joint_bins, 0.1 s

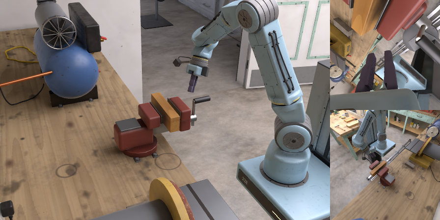R joints 37 20 -44 115 -114 -84 -33, 259 -343 229, 38 28 -88, -62 -63 -47, 17. Torso joints 570. Base. Camera 855 759 888, -34 -78 -52, -92 40 1

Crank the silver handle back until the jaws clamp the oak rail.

134 126 130 132 134 124 113 46 128 128 128 128
